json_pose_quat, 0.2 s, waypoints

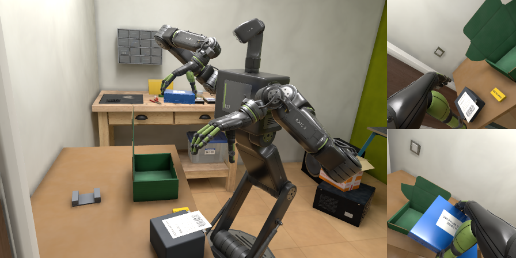R 350 -64 335, 13 7 -99, 86 -50 8, 96, tips 16 -14 122, 21 112 119, 4 111 122, -12 111 119, -28 107 101. L 467 296 244, 33 6 -94, -86 43 -28, 96, tips 15 12 123, 21 -106 124, 4 -106 125, -13 -107 122, -28 -104 102. Base. Camera 928 815 547, -57 -76 -32, -81 58 5
{"right": {"position": [0.350, -0.064, 0.335], "rotation": [0.004, 0.862, 0.501, 0.076], "gripper": 0.096, "thumb": [0.016, -0.014, 0.122], "index": [0.021, 0.112, 0.119], "middle": [0.004, 0.111, 0.122], "ring": [-0.012, 0.111, 0.119], "little": [-0.028, 0.107, 0.101]}, "left": {"position": [0.467, 0.296, 0.244], "rotation": [0.157, -0.529, 0.831, -0.066], "gripper": 0.096, "thumb": [0.015, 0.012, 0.123], "index": [0.021, -0.106, 0.124], "middle": [0.004, -0.106, 0.125], "ring": [-0.013, -0.107, 0.122], "little": [-0.028, -0.104, 0.102]}, "base": [0.000, 0.000, 0.000]}

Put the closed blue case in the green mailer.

{"right": {"position": [0.371, -0.033, 0.298], "rotation": [0.001, 0.859, 0.508, 0.065], "thumb": [0.012, 0.014, 0.125], "index": [0.021, 0.091, 0.125], "middle": [0.005, 0.098, 0.124], "ring": [-0.012, 0.100, 0.122]}, "left": {"rotation": [0.155, -0.530, 0.831, -0.066]}}
